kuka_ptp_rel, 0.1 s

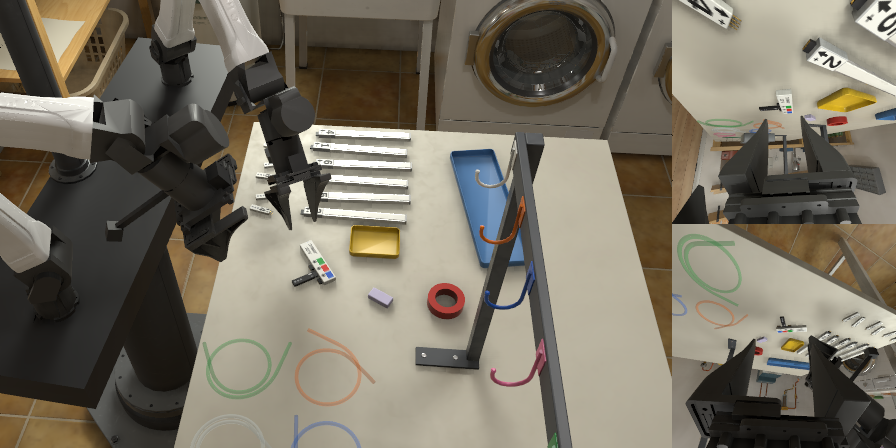R joints 22 -21 129 41 89 -2, 306 -200 156, 47 21 -86, -40 92 0, 75. L joints 44 28 107 1 82 -7, 407 -58 59, 40 -58 -71, 81 59 -2, 44. Camera 605 -838 961, -11 65 -75, 99 17 0

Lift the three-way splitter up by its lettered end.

L: PTP_REL {A1 0.30, A2 1.50, A3 -0.81, A4 -0.50, A5 0.73, A6 0.28}
